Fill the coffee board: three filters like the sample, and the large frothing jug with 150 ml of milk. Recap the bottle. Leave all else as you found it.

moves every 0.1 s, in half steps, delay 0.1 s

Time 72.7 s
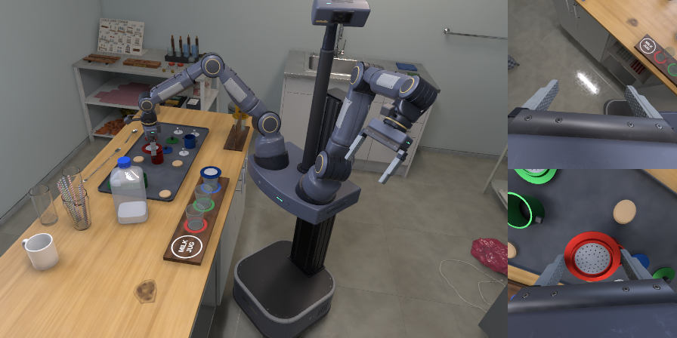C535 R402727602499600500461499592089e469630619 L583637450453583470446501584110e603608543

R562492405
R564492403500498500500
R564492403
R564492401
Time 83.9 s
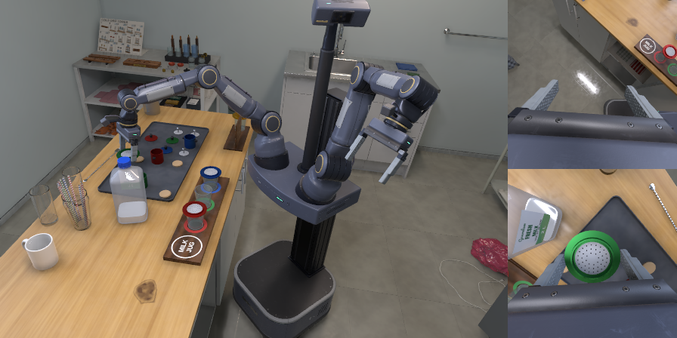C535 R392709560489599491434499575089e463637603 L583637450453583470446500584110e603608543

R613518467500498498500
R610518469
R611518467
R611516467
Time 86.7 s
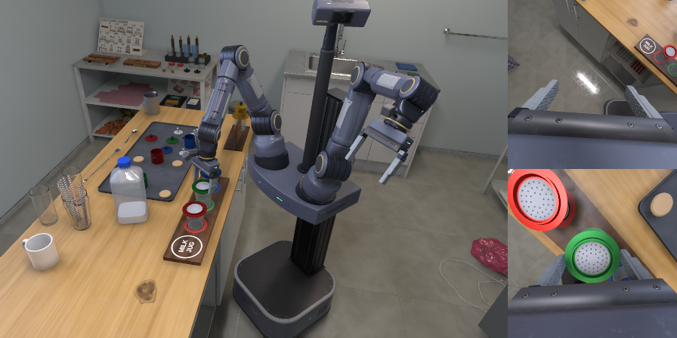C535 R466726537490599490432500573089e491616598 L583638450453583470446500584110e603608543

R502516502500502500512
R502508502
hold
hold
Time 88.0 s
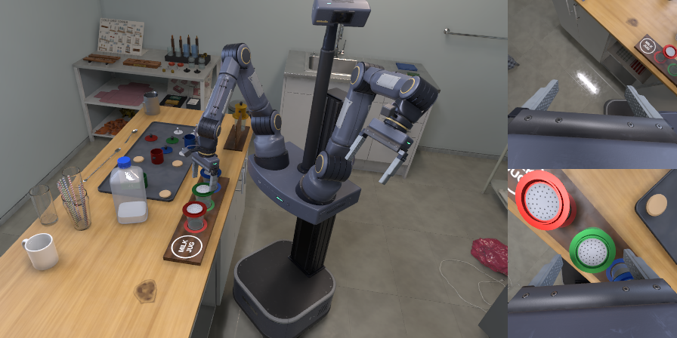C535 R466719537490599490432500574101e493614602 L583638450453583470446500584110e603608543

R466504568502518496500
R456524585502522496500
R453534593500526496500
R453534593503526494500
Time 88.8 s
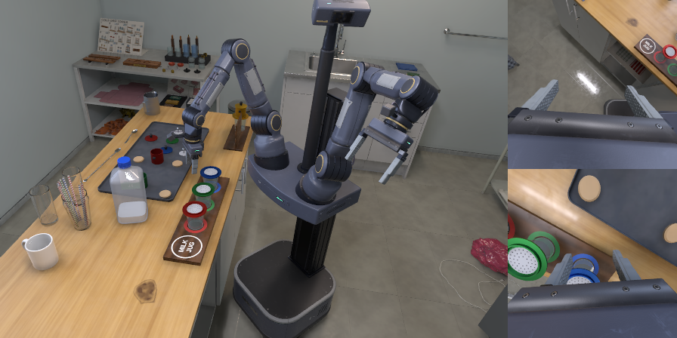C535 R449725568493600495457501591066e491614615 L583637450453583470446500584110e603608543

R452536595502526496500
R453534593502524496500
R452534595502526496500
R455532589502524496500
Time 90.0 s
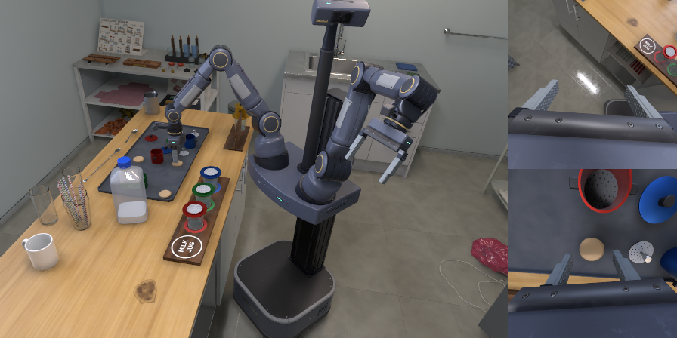C535 R427742611500600500497500600066e477624621 L583637450453583470446500584110e603608543

hold
hold
R502498498
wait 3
R502510500
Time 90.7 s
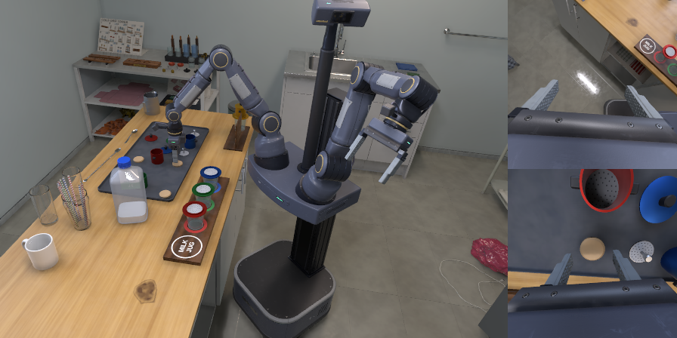C535 R427742611500600500497500600066e477623621 L583637450453583470446500584110e603608543

R502520500
R502532500
R502536500
R502532502
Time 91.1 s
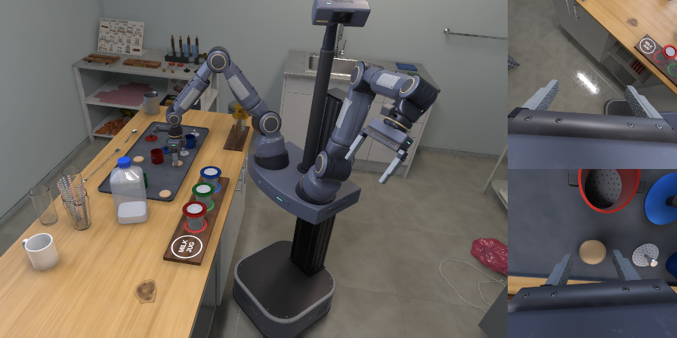C535 R427745611500600500497500600066e474625620 L583637450453583470446500584110e603608543

R502522500
R502510500
hold
hold
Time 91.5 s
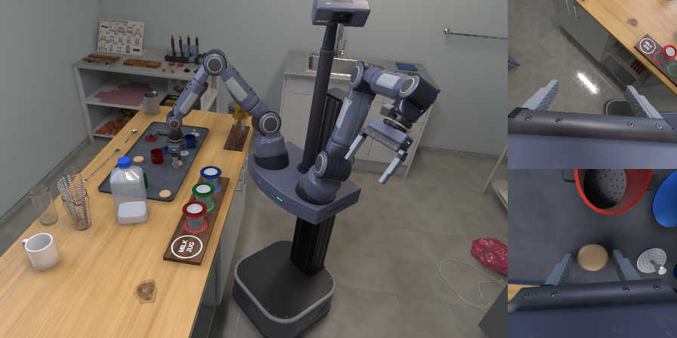C535 R427751611500600500497500600066e471628619 L583637450453583470446500584110e603608543

R502498500498500500481
hold
hold
hold
hold
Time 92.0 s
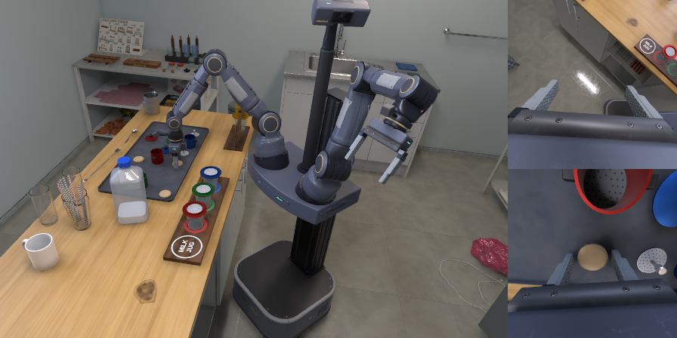C535 R427751611500600500497500600055e471628620 L583637450453583470446500584110e603608543

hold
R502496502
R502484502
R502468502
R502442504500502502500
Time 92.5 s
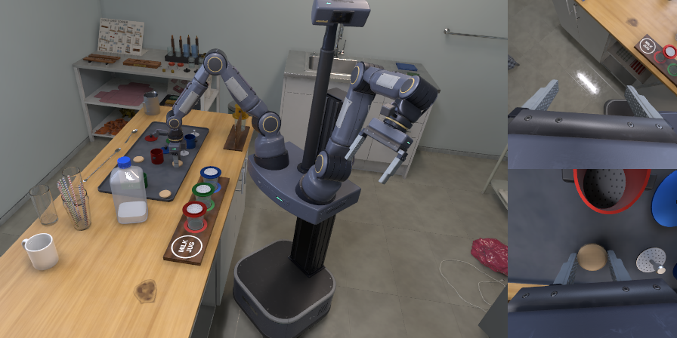C535 R427750611500600500497500600048e472627620 L583637450453583470446500584110e603608543

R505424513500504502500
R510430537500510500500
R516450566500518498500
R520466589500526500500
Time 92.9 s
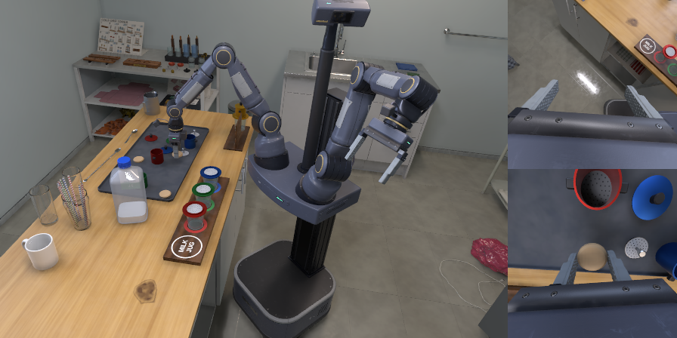C535 R428737614500600500500500600048e481621624 L583637450453583470446500584110e603608543

R522474601500530500500
R526478606500530500500
R526478606500530500500
R524478600502528500500
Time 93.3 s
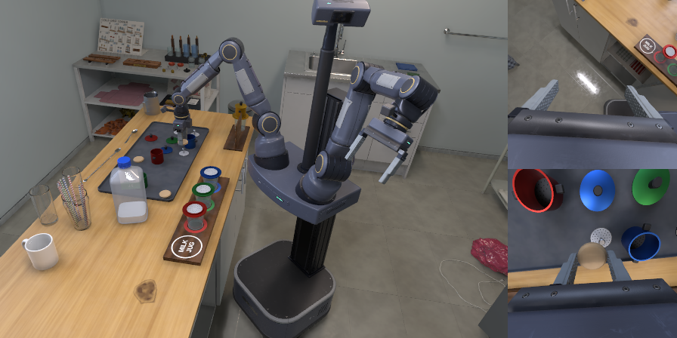C535 R432731634500600499520501598048e488618630 L583637450453583470446500584110e603608543

R520480589502526500500
R514486566500520500500
R511490546500514500500
R506496521
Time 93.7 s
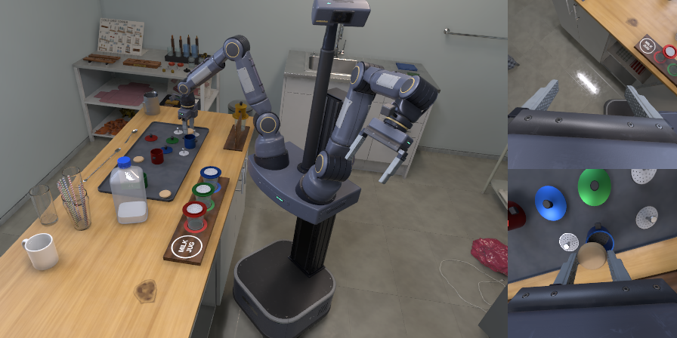C535 R436727652499600500537500593048e492617634 L583637450453583470446500584110e603608543

hold
R502498500
hold
R502500500
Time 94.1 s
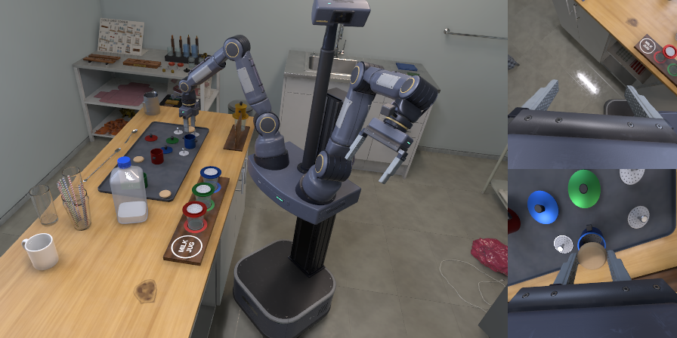C535 R436727655500600500540500592048e492617635 L583637450453583470446500584110e603608543

R500514500
R498528500
R498540500
R498544500
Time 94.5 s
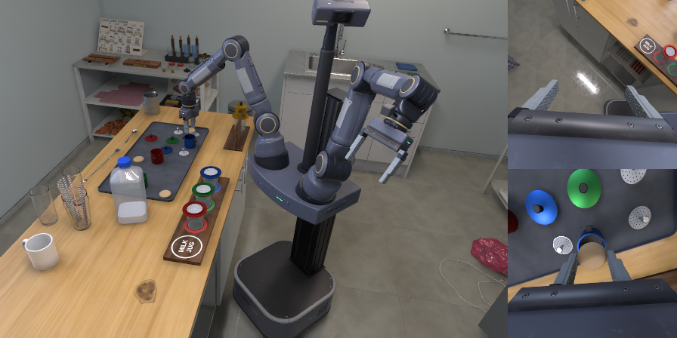C535 R436729655500600500540500592048e490618635 L583637450453583470446500584110e603608543

R500536500
R502522500500500500512
hold
hold
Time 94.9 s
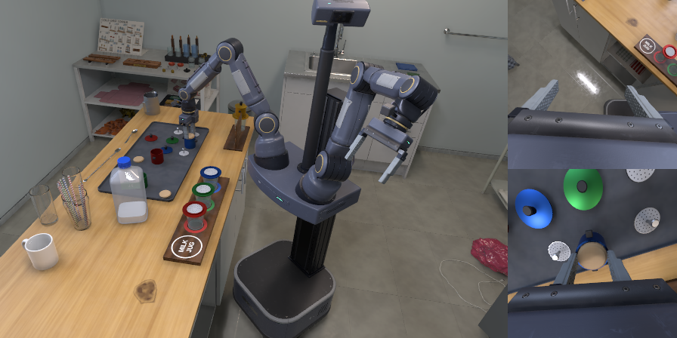C535 R436737655500600500540500592048e485621635 L583637450453583470446500584110e603608543

hold
hold
hold
hold
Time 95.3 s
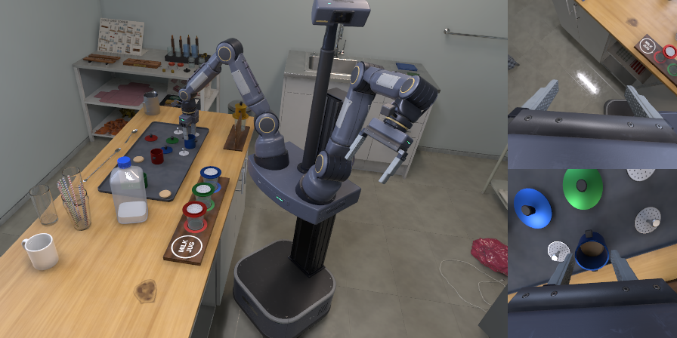C535 R436737655500600500540500592060e485621635 L583637450453583470446500584110e603608543

R500488500
R502476502500500500474
R503472512500502500500
R503478527500504500500
R504488553500506500500
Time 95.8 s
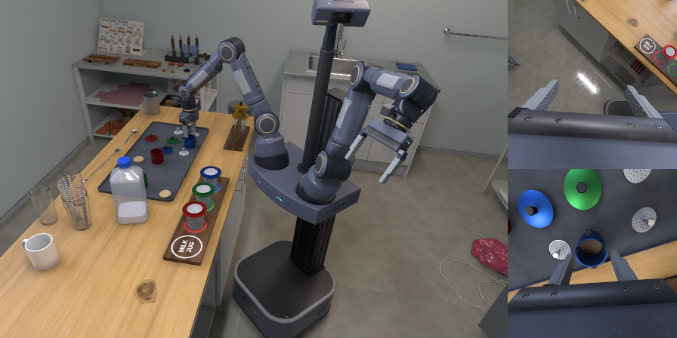C535 R436733656500600500540500592059e487619635 L583637450453583470446500584110e603608543

R505494577500508500500
R509498594500508500500
R509498598500508500500
R508504584500508500500
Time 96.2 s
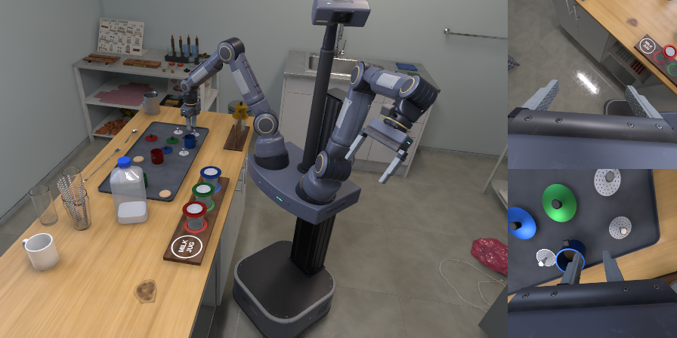C535 R437732670500600500545500589034e486621638 L583637450453583470446500584110e603608543

R505512563500508500500
R503520539
R502524516
R502518502
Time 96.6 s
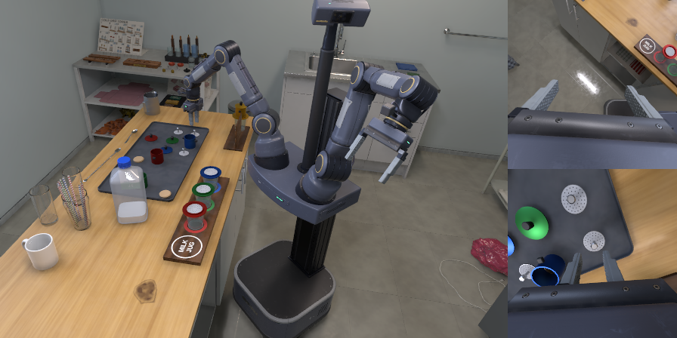C535 R438734684500600499549500587034e481626642 L583637450453583470446500584110e603608543

hold
hold
hold
hold
R502508500
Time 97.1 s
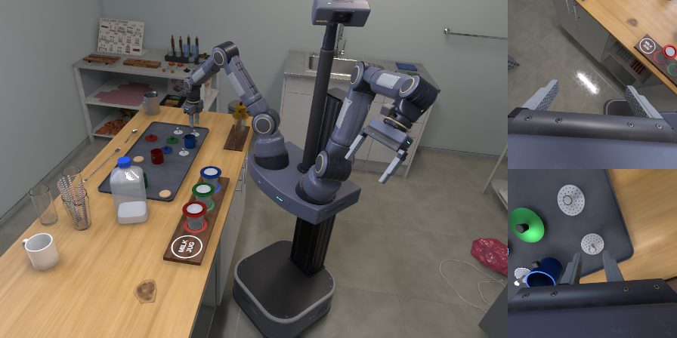C535 R438737684500600500549500587034e480627643 L583637450453583470446501584110e603608543

R502520502
R502532500
R500536500
R500532500
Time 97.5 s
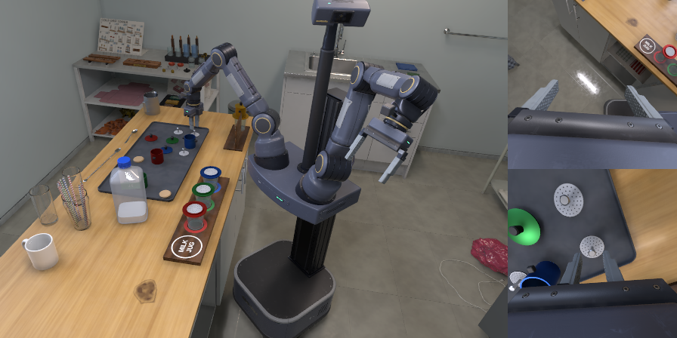C535 R438741684500600500549500587034e478629644 L583637450453583470446501584110e603608543

R502524500
R502510500
hold
hold
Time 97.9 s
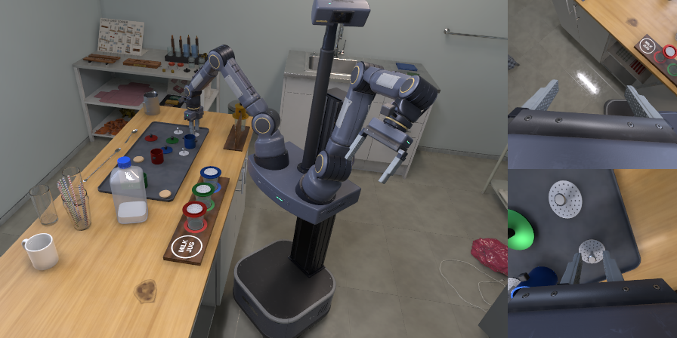C535 R438746684500600500549500587034e476631645 L583637450453583470446501584110e603608543

R502498500500500500476
hold
hold
hold
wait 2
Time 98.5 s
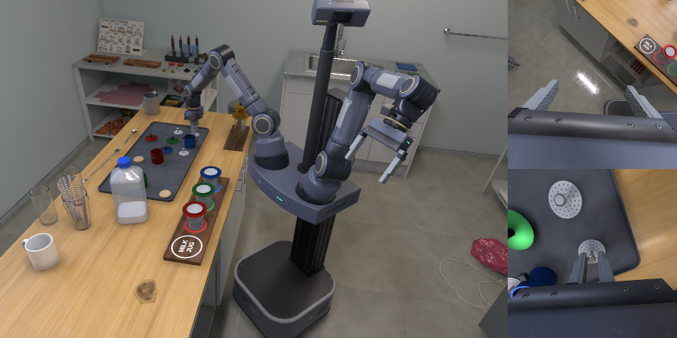C535 R438746684500600500549500587013e476631645 L583637450453583470446501584110e603608543

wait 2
R500490498
R500474498
R501454492
R500436482502498500500
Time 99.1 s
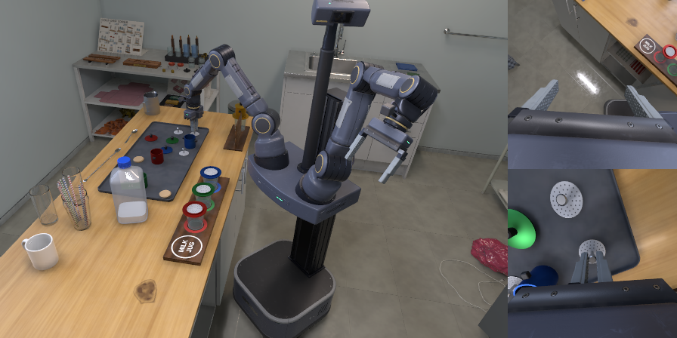C535 R438744684500600500549500587013e477630645 L583637450453583470446501584110e603608543

R499428458500496500500
R498432429500492500500
R497436411500492500500
R495438405500490500500
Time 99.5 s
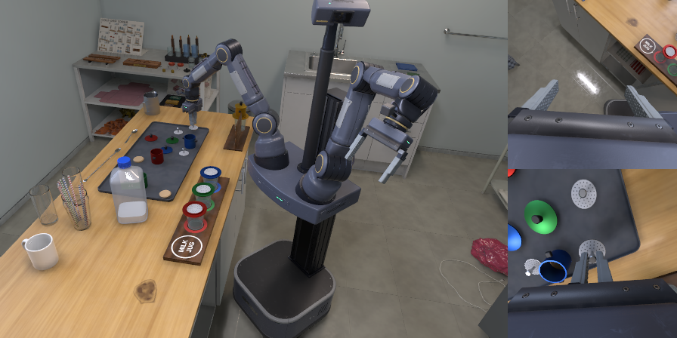C535 R437730676500600500546500589013e485622639 L583637450453583470446501584110e603608543

R496446413500492500500
R497460425500492500500
R498484447
R499508472498496500500
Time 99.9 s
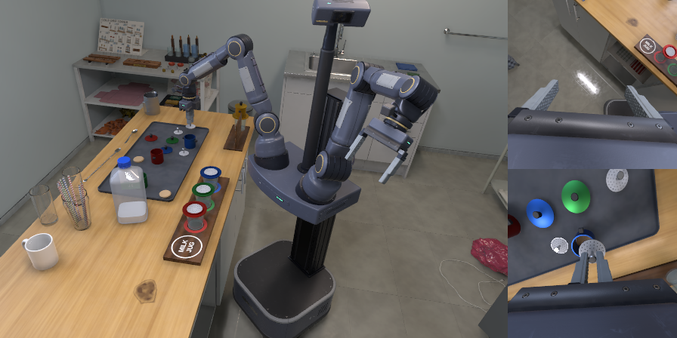C535 R436720658500600501541499591013e496615635 L583637450453583470446501584110e603608543

R501518490
R500512498
hold
hold
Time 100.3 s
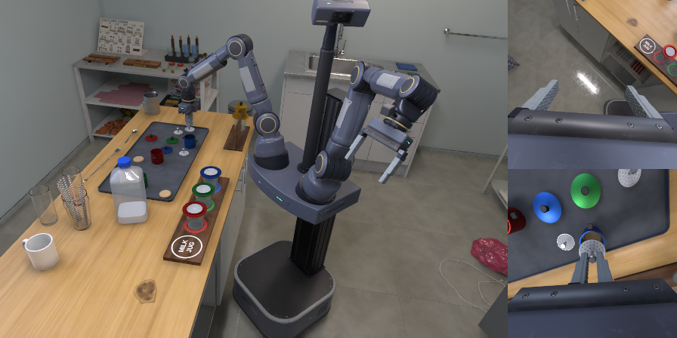C535 R436722655500600500539500592013e495615635 L583637450453583470446501584110e603608543

hold
R502514500
R502532500
R502544500
R500546500
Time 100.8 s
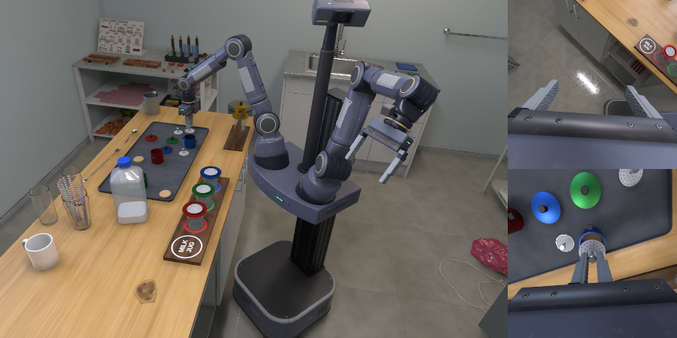C535 R436725655500600500539500592013e493616635 L583637450453583470446500584110e603608543

R500542500
R500534500
R502534500
R502538500
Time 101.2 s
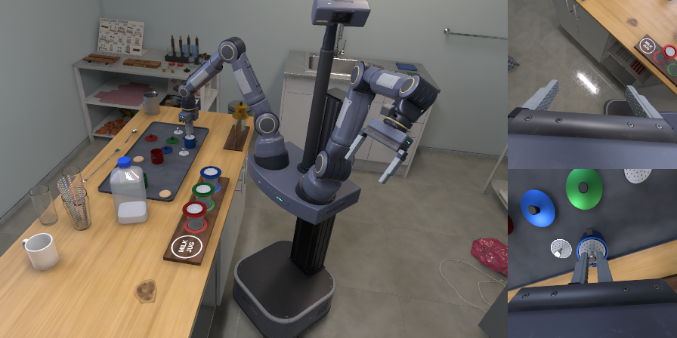C535 R436734655500600500540500592013e487619635 L583637450453583470446500584110e603608543

R502536500
R502530500500502500507
R502516500
hold
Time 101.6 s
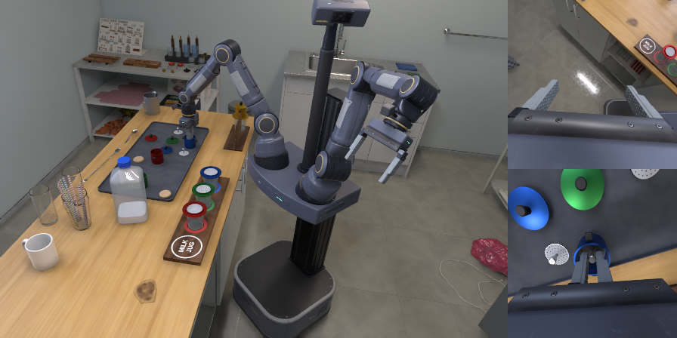C535 R436741655500600500540500592013e482622635 L583637450453583470446500584110e603608543

hold
R502496500
R502488500
R502476500
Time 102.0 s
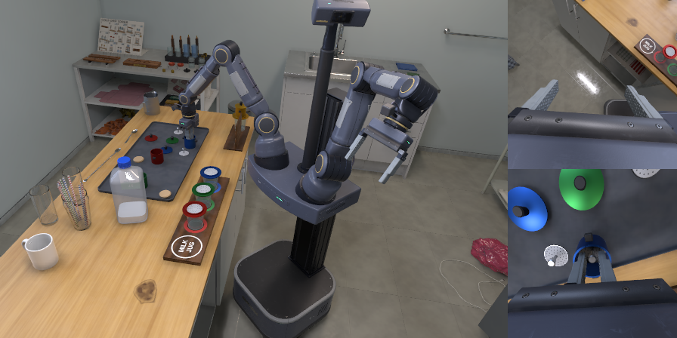C535 R436742655500600500540500592020e482623635 L583637450453583470446500584110e603608543

R500460500
R500450500500498500540
R502456500500500500540
R502468500500500500540
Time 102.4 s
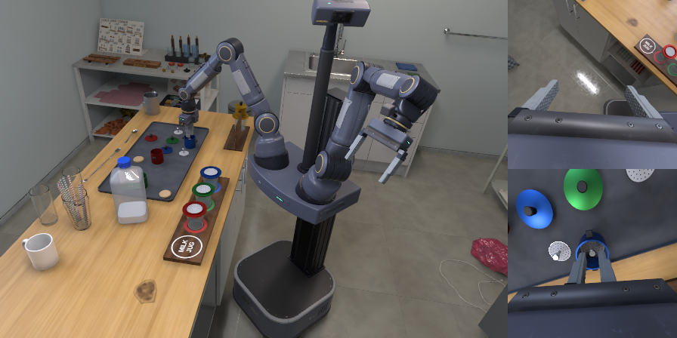C535 R436735655500600500540500592020e486620635 L583637450453583470446501584110e603608543

R502484500500500500540
R500492500500500500540
R502498500500500500540
R502500500500500500531
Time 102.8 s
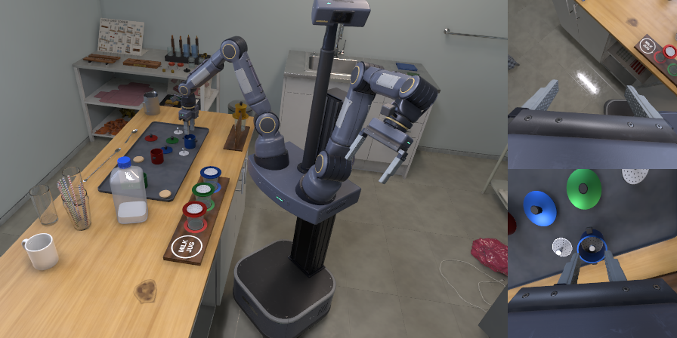C535 R436731655500600500540500592047e489618635 L583637450453583470446501584110e603608543

R502500500
hold
hold
hold
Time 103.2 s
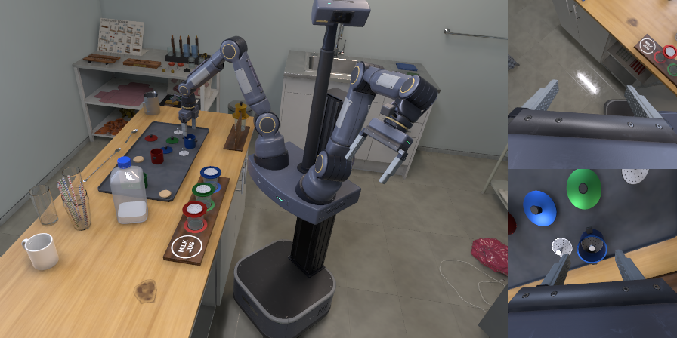C535 R436731655500600500540500592078e489618635 L583637450453583470446501584110e603608543

R502510500
R502522500
R502534500
R500540500
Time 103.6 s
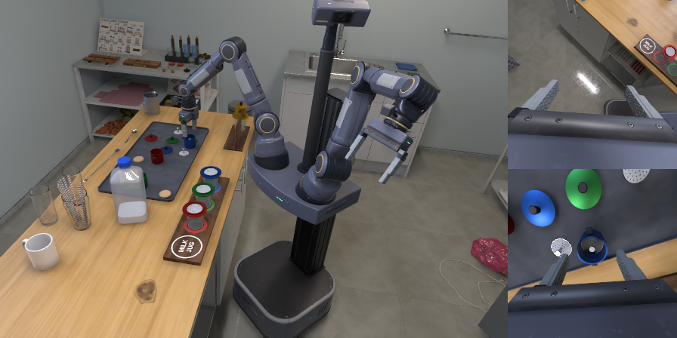C535 R436733655500600500540500592078e488619635 L583637450453583470446500584110e603608543

R500536498
R502524498
R502510500
hold
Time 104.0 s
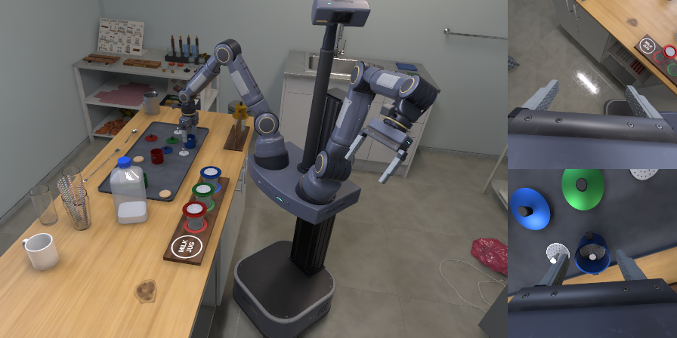C535 R436740654500600500540500592078e483622635 L583637450453583470446500584110e603608543

hold
R502498500500500500476
hold
hold
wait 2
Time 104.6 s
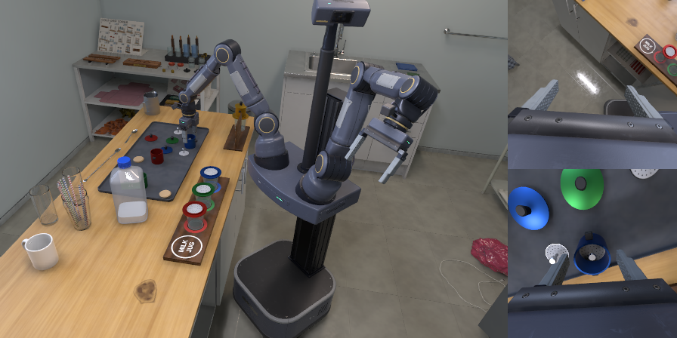C535 R436740655500600500540500592074e483622635 L583637450453583470446500584110e603608543

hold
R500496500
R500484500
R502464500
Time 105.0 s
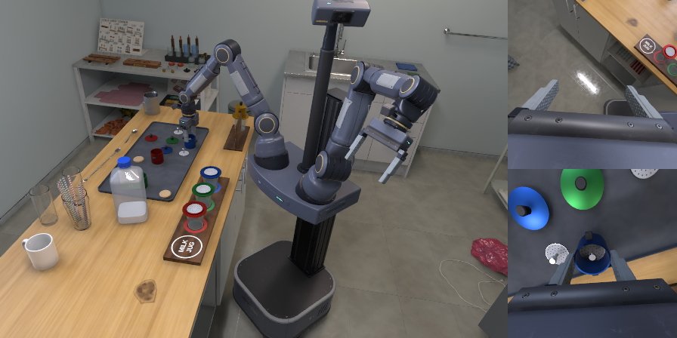C535 R436740654500600500540500592057e483622635 L583637450453583470446501584110e603608543

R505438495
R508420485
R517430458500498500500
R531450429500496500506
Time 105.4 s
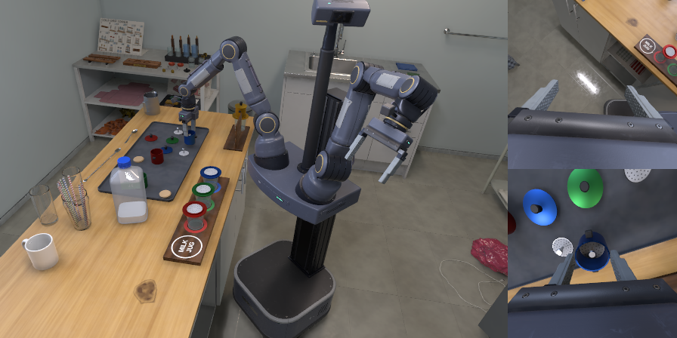C535 R436729653500600500540500592058e490617634 L583637450453583470446501584110e603608543

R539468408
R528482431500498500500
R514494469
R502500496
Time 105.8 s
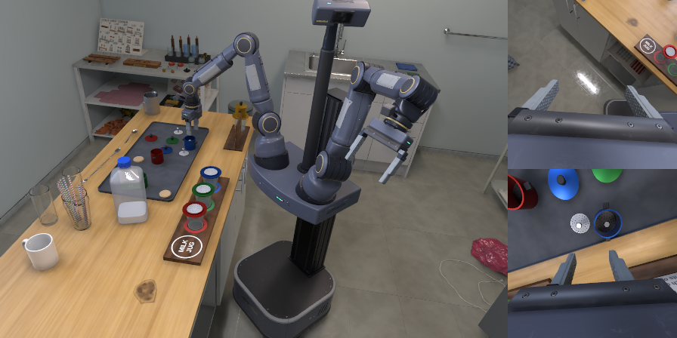C535 R442722638499600500538500592054e502612635 L583637450453583470446500584110e603608543

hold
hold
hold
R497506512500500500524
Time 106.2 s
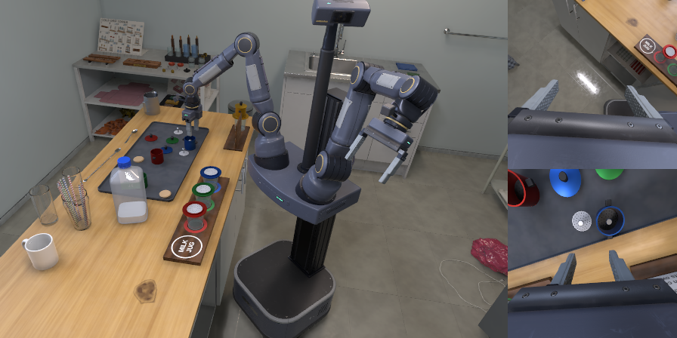C535 R443722637500600500538500593054e503612635 L583637450453583470446500584110e603608543

R489516527
R478530548
R473540561500498500500
R476536553
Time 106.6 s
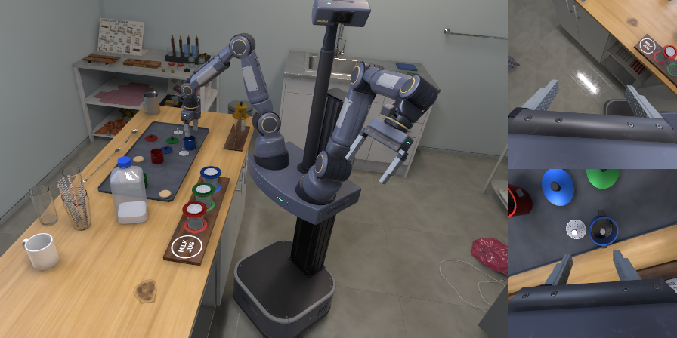C535 R439726644500600500538500593074e498614634 L583637450453583470446500584110e603608543

R483524538
R494510519
hold
R500498500
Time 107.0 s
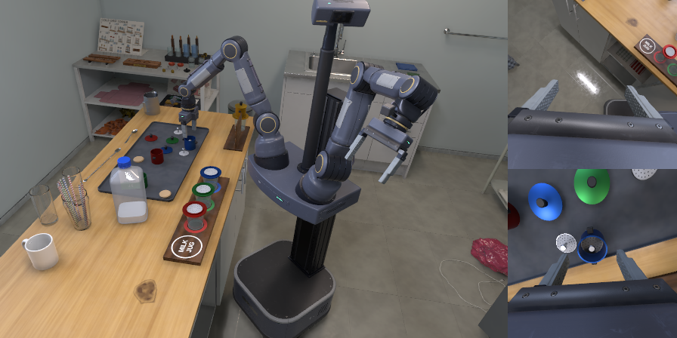C535 R436731651500600500537500593078e490618634 L583637450453583470446500584110e603608543

hold
R500500500
R502510500
R502522500
R502534500
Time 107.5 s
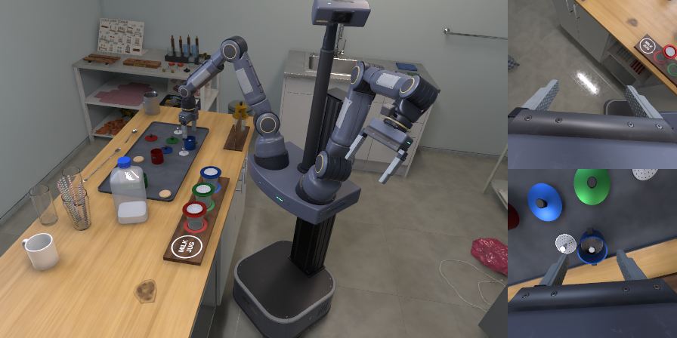C535 R436732651500600500537500593078e489618634 L583637450453583470446500584110e603608543

R502538500
R502534498
R502524498
R502512500
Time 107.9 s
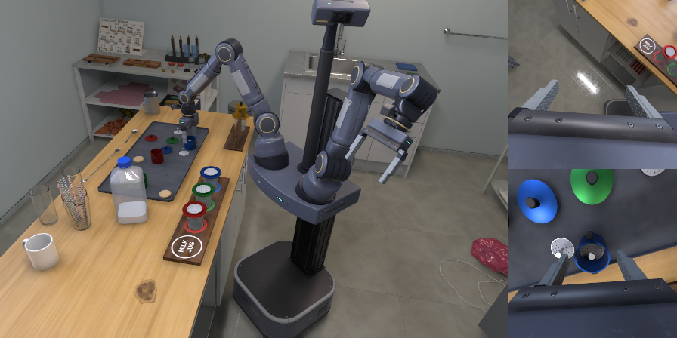C535 R436739651500600500537500593078e484621634 L583637450453583470446500584110e603608543

hold
hold
R502498500500500500476
hold
hold
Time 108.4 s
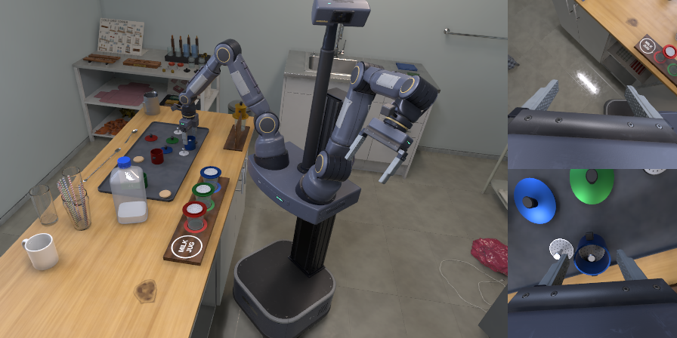C535 R436740651500600500537500593078e483621634 L583637450453583470446500584110e603608543

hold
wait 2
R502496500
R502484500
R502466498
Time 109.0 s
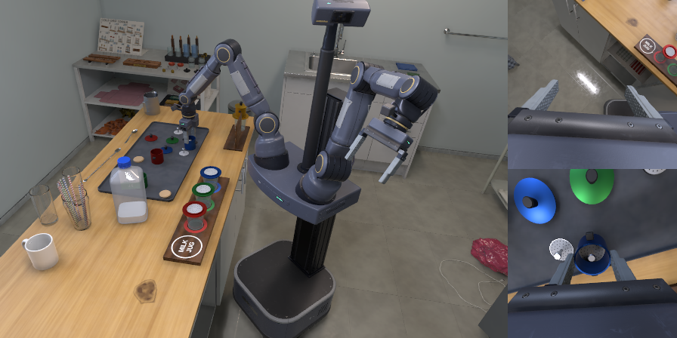C535 R436740651500600500537500593057e483621634 L583637450453583470446501584110e603608543

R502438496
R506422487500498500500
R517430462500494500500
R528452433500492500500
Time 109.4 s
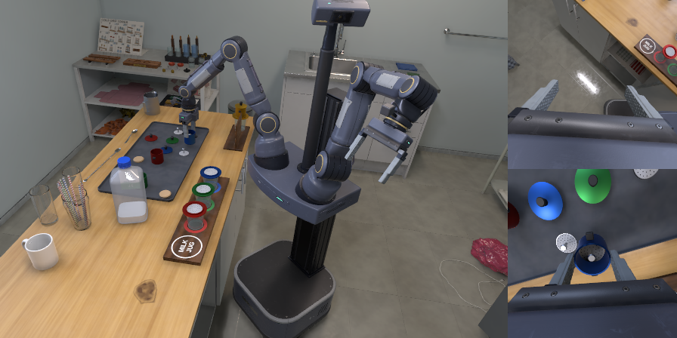C535 R437729650500600500537500593057e491617634 L583637450453583470446501584110e603608543

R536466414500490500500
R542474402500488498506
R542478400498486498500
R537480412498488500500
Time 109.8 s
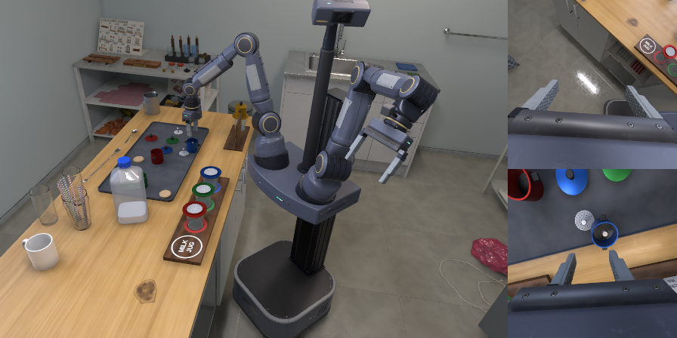C535 R443721634500600501530500595054e503612635 L583637450453583470446501584110e603608543

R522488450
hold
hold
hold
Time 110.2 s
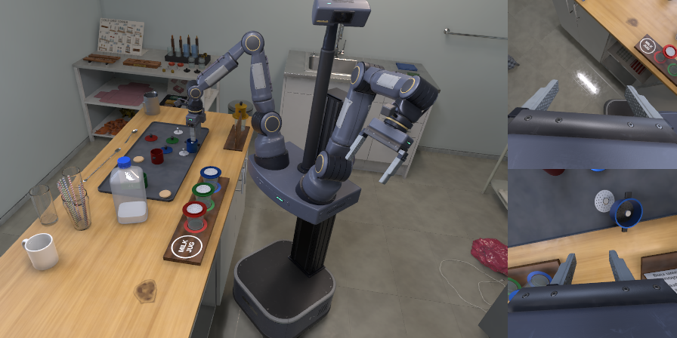C535 R448719622500600500525500597054e508611636 L583637450453583470446500584110e603608543

R497506512500498500524
R493512527
R484524550500496500500
R476536570500496500500
